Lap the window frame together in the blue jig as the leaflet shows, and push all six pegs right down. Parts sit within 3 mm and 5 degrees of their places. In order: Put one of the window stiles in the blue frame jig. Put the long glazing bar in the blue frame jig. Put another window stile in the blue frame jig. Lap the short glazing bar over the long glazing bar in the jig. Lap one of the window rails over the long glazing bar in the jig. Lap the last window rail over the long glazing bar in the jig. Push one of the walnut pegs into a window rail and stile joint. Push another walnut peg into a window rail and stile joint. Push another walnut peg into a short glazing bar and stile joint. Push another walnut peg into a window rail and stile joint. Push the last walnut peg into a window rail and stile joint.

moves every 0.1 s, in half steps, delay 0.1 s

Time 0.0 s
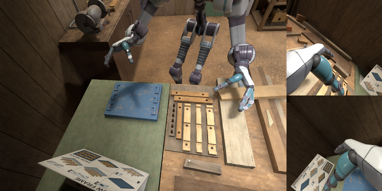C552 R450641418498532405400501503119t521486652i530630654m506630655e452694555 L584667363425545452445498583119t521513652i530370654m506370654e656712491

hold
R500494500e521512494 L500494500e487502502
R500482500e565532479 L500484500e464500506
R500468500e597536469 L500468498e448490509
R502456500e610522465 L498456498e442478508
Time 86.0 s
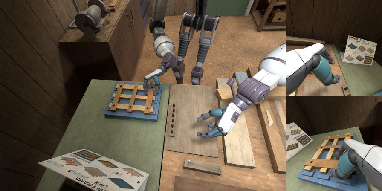C552 R488711415487566426402502518019t521530653i522585655m509556579e507677563 L546672330427567515518497598029t522476653i522408655m509445593e680603411

Rt500499500i500500499
Ri500501500
R500500500500500498500t500495500i499506500m500500502
Rt500495500i499508500m500499507
Ri499505500
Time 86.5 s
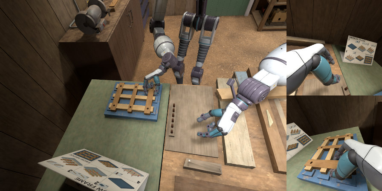C552 R488711415488566426402502518023t521527653i522587655m509556579e507677563 L546672330427567515518497598029t522476653i522408655m509445593e680603411

Rt500499500m500499512
R500498500m499501510
R500478500m499502510
R500456498498498500500t500502500i500497499m500501505
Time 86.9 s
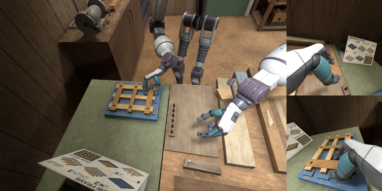C552 R488710415488567426402502518029t521524653i522592655m509554591e507677563 L546672330427567515518497598029t522476653i522408655m509445593e680603411

R512442490498490500500t500506500i501493500m500499500e484496501
R527446485498480498500t500509500i501490500m500499498e471492503
R539466477497472495500t500502500i500497500e464490506
R545490474495466495500t501505499i501495499m500500498e462490507
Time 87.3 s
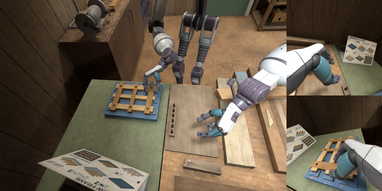C552 R490700413493566425401503512020t521529653i522586655m508554594e504676563 L546672330427567515518497598029t522476653i522408655m509445593e680603411

R546506472495464495500t500499500i500498500m500500499e458488507
R548506470495462495500t500503500i500496500
R546502470495462495500t500502501
R548506472495460495500t500504500i500498500
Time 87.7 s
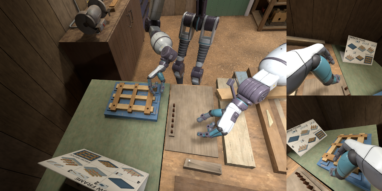C552 R501699407513564424401506488016t521531653i523582655m508554593e496674564 L546672330427567515518497598029t522476653i522408655m509445593e680603411

R548506470495462495500t500502500i500497500e447480488
R548508470495462495500t500508498i501491498m500500498
R547514468497464493500t500499500i500499500m500500501
R542526469497466493500t500500501i500503500m500500501
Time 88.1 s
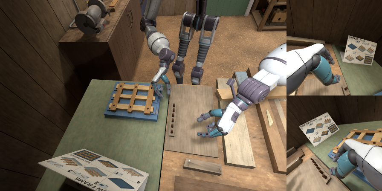C552 R512700401534561428408508462009t522536653i523578654m508554592e487670561 L546672330427567515518497598029t522476653i522408655m509445593e680603411

R533536474497478495500t500498501i499505501
R517544483498490498500e499498482
R510532490e504502489
R503512492
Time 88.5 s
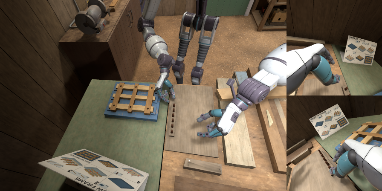C552 R519707397547559434415509448011t521536653i523580655m508554593e484669557 L546672330427567515518497598029t522476653i522408655m509445593e680603411

hold
hold
hold
hold
R506508491
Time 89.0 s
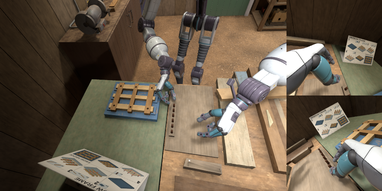C552 R520709396547558434415510448010t522536653i523580655m508554593e485669556 L546672330427567515518497598029t522476653i522408655m509445593e680603411

R512512480502498502500
R517514475
R515510474t500502500i500499500
R511510486t500506500i501495500
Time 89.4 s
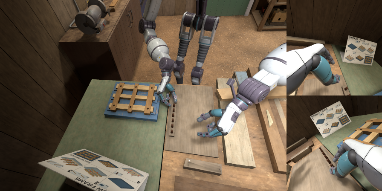C552 R522711392547559435416509447010t522536653i523580655m508554593e486669552 L546672330427567515518497598029t522476653i522408655m509445593e680603411

R505504493
Rt500505500i501495500
Rt500504500i500495500
Rt500504500i500496500
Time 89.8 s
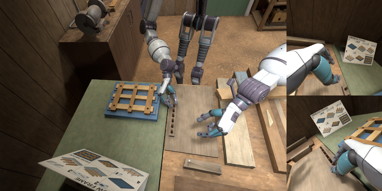C552 R523712390547559435416509447002t522542653i524575655m508554593e488670550 L546672330427567515518497598029t522476653i522408655m509445593e680603411

Rt499504500i500495500
R500496500t500502499i501498499
R500476500t500506498i501494498m500500497
R496452501t501510496i501490496m500499496e476488498
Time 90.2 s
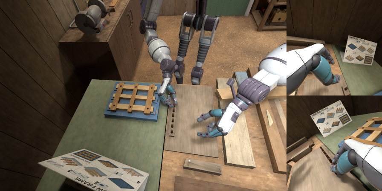C552 R523711390547559435416509447000t521543654i524573655m508554593e488670550 L546672330427567515518497598029t522476653i522408655m509445593e680603411

R478430510i501490497e456480506
R456424520t501510497i502490497m500500496e440472517
R428448536m500500496e430470536
R409474544m500500496e426466549
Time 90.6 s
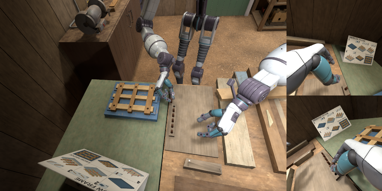C552 R517698393547559435415509447000t521545653i524572655m508554588e481667552 L546672330427567515518497598029t522476653i522408655m509445593e680603411

R399496553m500500496e426462560
R395496552e428458560
R397496550m500500496e432454559
R399500551e437452558
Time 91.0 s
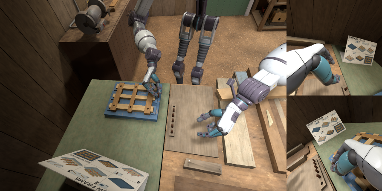C552 R497696404547560435415509447000t521545653i525572655m508554583e467659563 L546672330427567515518497598029t522476653i522408655m509445593e680603411

R399498551m500501497e439450556
R397498552e441446554
R399498553502500500500e444444553
R397496550t502510498m500501498e446442549
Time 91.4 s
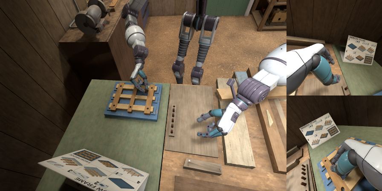C552 R477696414547560435416509447000t521545653i525572655m509555580e455649575 L546672330427567515518497598029t522476653i522408655m509445593e680603411

R399500551e451440546
R399500551e453438544
R397494550e454436542
R399500553e456436539
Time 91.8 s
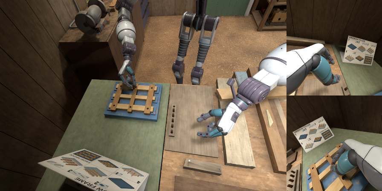C552 R456695424547560435415509447000t522545653i525572655m509556578e444637584 L546671330427567515518497598029t522476653i522408655m509445593e680603411

R401500553e461438536
R404496547e464438528
R426510537e477458516
R455522524e489482506
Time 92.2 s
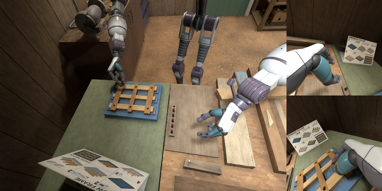C552 R436695435547560435416509447000t522545653i525572655m509556578e436625591 L546672330427567515518497598029t522476653i522408655m509445593e680603411

R480518509e498498500
R493510503e502502500
Re502502498
hold
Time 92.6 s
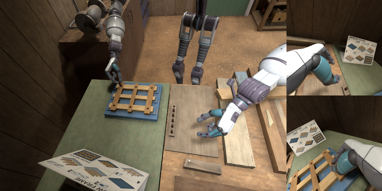C552 R432698437547560435416509447000t522545653i525572655m509556578e435622592 L546671330427567515518497598029t522476653i522408655m509445593e680603411

hold
hold
hold
R502504500
R502510502502500500500
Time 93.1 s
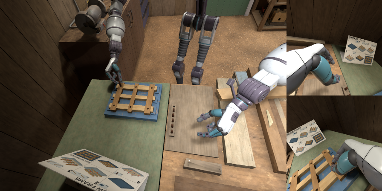C552 R432699437547560436416509447000t522545653i525572655m509556578e435622592 L546672330427567515518497598029t522476653i522408655m509445593e680603411

R501512504
R500510502
R502508500
R500506500
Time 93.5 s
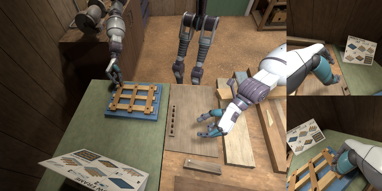C552 R433701438547561436416510447000t522545653i525572655m509556578e436623592 L546672330427567515518497598029t522476653i522408655m509445593e680603411

R500506500
R500506500
R500506500t503510497i501490497
R498506502
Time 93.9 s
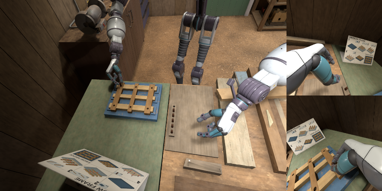C552 R433702437547561436416510447000t522545653i525572655m509556578e436624592 L546672330427567515518497598029t522476653i522408655m509445593e680603411

R500508502
R500508500
R500510500
R500512500
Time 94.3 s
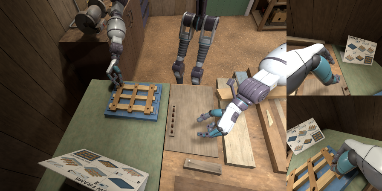C552 R433703437547561436416510447000t522545653i524572655m509556578e437625591 L546672330427567515518497598029t522476653i522408655m509445593e680603411

R502514500
R502512500
R502512500
R500512500
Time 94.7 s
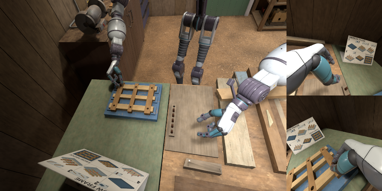C552 R433706438547561436416510447000t522545653i524572655m509556578e437626591 L546672330427567515518497598029t522476653i522408655m509445593e680603411

R500512500
R500510500
hold
R500500500
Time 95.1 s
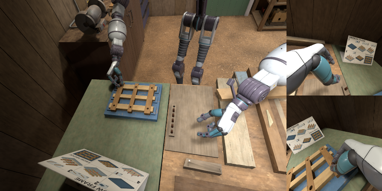C552 R433708438547561436416510447000t522545653i524572655m509556578e438627591 L546672330427567515518497598029t522476653i522408655m509445593e680603411

hold
hold
hold
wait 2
R500498500t501506498i501494498
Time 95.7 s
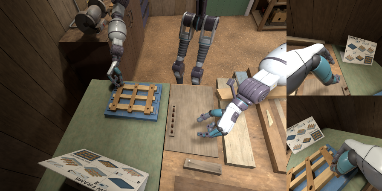C552 R433708438547561436416510447000t522545653i524572655m509556578e438627591 L546672330427567515518497598029t522476653i522408655m509445593e680603411

Rt500501500i500499500
Rt500499500i500501500
hold
Rt500499500i500501500
hold
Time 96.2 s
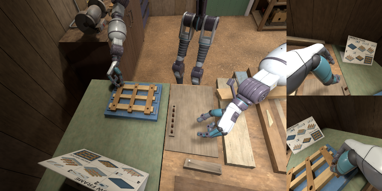C552 R433707438547561436416510447001t522543654i524574655m509556578e438627591 L546672330427567515518497598029t522476653i522408655m509445593e680603411

Rt500496500i499504500
Rt500492499i499508499m500500502
Rt500493500i499506500m500499509
Rm500499506
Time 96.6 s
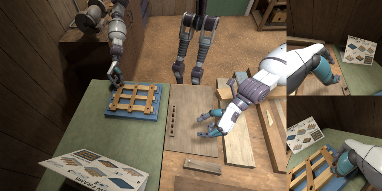C552 R433707438547561436416510447008t522538653i523579655m509555579e438627591 L546672330427567515518497598029t522476653i522408655m509445593e680603411

R500496500m500499509
R500476500m500500507
R505454495
R532448481500506502500t500501500
